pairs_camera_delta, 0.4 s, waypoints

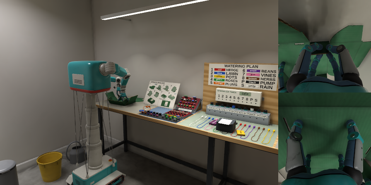R -193 125 2430, 2 98 20, -17 -19 97, 126, tips 0 -73 123, 73 0 123, 0 73 123, -73 0 123. L -241 42 2589, 11 95 30, -18 -28 94, 17, tips 0 14 124, 16 0 123, 0 -16 123, -16 0 123. Base. Camera 1454, -2 -98 -20

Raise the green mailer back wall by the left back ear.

R: position x=+0 y=+16 z=+1 rotation rx=+0.0 ry=-0.2 rz=-0.3 grip=-9 thumb thumb_x=+0 thumb_y=+6 thumb_z=+2 index index_x=-11 index_y=+0 index_z=+4 middle middle_x=+0 middle_y=-3 middle_z=+1 ring ring_x=+6 ring_y=+0 ring_z=+3 | L: position x=+1 y=+8 z=+4 rotation rx=+0.0 ry=+0.0 rz=+0.1 grip=-17 thumb thumb_x=+0 thumb_y=-10 thumb_z=+0 index index_x=-9 index_y=+0 index_z=+0 middle middle_x=+0 middle_y=+9 middle_z=+0 ring ring_x=+9 ring_y=+0 ring_z=+0 | base forward=+0 left=+0 turn_left=+0.0
